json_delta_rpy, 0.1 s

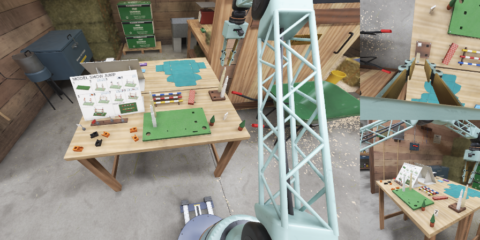R 1043 -79 283, -2 1 -100, -17 99 2, 35. Base. Camera 59 213 754, 66 3 -75, 4 -100 0

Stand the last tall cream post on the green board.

{"arm": {"position": {"x": 1.0, "y": -1.4, "z": -1.4}}}
